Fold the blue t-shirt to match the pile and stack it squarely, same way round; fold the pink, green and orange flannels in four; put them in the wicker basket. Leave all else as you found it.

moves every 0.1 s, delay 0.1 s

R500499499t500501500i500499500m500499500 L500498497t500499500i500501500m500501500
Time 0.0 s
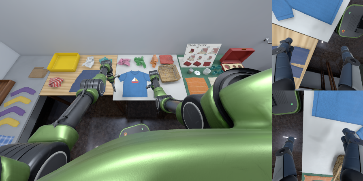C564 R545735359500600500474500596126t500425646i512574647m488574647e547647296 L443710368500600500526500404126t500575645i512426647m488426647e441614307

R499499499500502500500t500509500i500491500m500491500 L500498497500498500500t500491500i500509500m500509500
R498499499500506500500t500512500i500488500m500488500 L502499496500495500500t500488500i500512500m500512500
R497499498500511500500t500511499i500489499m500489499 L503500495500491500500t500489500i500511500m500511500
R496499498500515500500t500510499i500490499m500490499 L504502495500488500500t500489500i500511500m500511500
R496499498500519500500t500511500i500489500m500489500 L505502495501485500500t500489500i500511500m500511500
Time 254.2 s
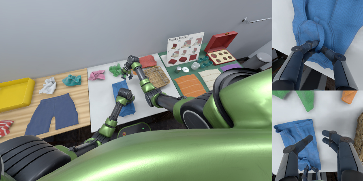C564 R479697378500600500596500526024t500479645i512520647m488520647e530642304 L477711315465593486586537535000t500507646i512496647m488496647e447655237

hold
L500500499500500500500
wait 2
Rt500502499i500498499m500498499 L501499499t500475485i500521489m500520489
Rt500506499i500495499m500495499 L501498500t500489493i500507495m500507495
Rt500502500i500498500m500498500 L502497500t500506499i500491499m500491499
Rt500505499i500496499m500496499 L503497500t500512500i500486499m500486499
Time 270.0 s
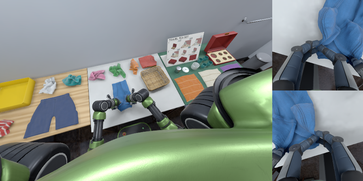C564 R491697314497599511600503498000t500493645i512504647m488505647e565652241 L458698305497599511585497552000t500508645i512496646m488495647e442651204

R506522479497490499500 L506522480497510500500
R504524481496491498500 L506524482496509500500
R504526484496492498500 L505526484495508499500
R503526487495493498500 L504526488494506499500
R503525490494495498500 L503525490494505498500
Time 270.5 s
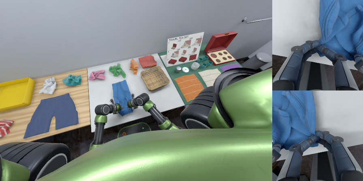C564 R493708306499600506599501511000t500493645i512504647m488505647e567651239 L461708297499600506591499541000t500508645i512496646m488495647e442650201

R501521493495497499500 L502521494495503499500
R501517496496498499500 L502517496496502499500
L501510498
hold
R500501499
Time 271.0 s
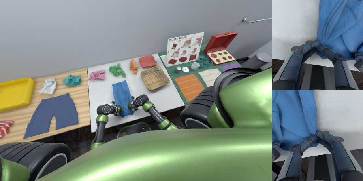C564 R493714304500600500599500514000t500493645i512504647m488505647e566652240 L461714296500600500592500538000t500508645i512496646m488495647e442651203

L500500499
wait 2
R500495501 L500495501
R500489503501501500500 L499489502501499500500
R498481507503502501500 L498481506503498501500
R497475511504503501500 L497475508504497501500
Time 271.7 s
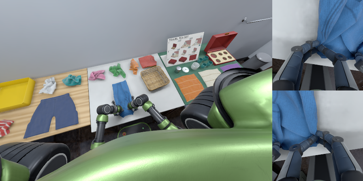C564 R493712305500600501599500514000t500493645i512504647m488505647e566652240 L461712296500600501592500539000t500508645i512496646m488495647e442651203

R496473514504503501500 L496472512504497501500
R495473517504504501500 L496472515504496501500
R494475521503506501500 L494475520503494501500
R493476525501509501500 L493477524501492500500
R493479528500510501500 L491479528500490499500
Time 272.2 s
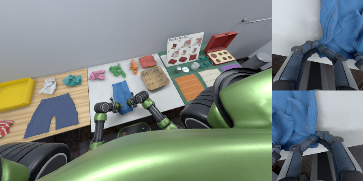C564 R491701312498600506600501507000t500493645i512504647m488505647e563653243 L459702302498600506590499544000t500508645i512496646m488495647e443652206

R492481531499511500500 L491481530499489499500
R491484532499511500500 L490484532499489499500
R491487533498511500500 L490487533499489499500
R491490533498511499500 L489490533498489499500
R491492534497512499500 L490492533497488499500
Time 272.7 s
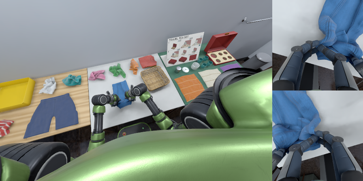C564 R488695325499600504600501492000t500493645i512504647m488505647e555655253 L455695315499600504582498558000t500508645i512496646m488495647e444654219

R490493534497512499500 L490493534496487499500
R490494534496513499500 L490494534496487499500
R490495534496513499500 L489495535496487499500
R491496534496513499500 L489496534496488499500
R491498534496513498500 L490498534496487499500
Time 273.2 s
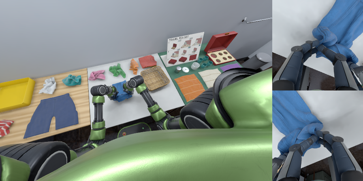C564 R484692339501600498596499474000t500493645i512504647m488505647e546655266 L451692330500600498570501572000t500508645i512496646m488495647e443655235

R490500534495513498500 L490500534495487500500
R490503535494513497500 L490503534494486500500
R490505535494514497500 L490505535493487500500
R490506534494514497500 L490506534493487499500
R490508533494514497500 L490507534493487500500
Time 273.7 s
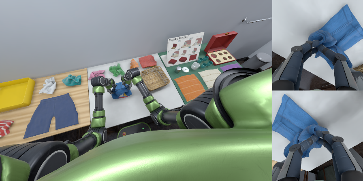C564 R480693354503599489589492456000t500493645i512504647m488505647e537652281 L447693344502599489555508583000t500508645i512496646m488495647e442652252

R490510533494513496500 L490510533492487500500
R490512532493512496500 L491512532492487500500
R491515531493511495500 L491516530492488500500
R492518528493511495500 L492518528492489500500
R493521523493509496500 L493521523492491500500
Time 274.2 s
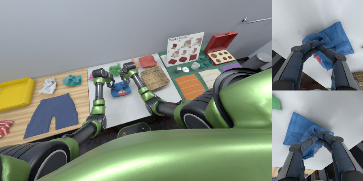C564 R476699367507597478579481442000t500493645i512504647m488505647e529645296 L443699358506597478539518590000t500508645i512496646m488495647e440646269

R494523518494507497500 L494522518493493500500
R496521513495505497500 L496521512494495500500
R497518508497504498500 L497518508496497500500
L499511504498498500500
R500505500
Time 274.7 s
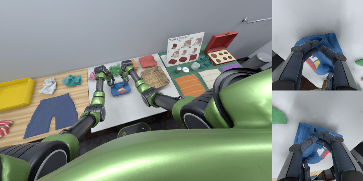C564 R474708374509595469572473437000t500493645i512504647m488505647e524639305 L441708364508595469531527591000t500508645i512496646m488495647e439641279

hold
R500500499500500500500 L500499499
hold
hold
hold
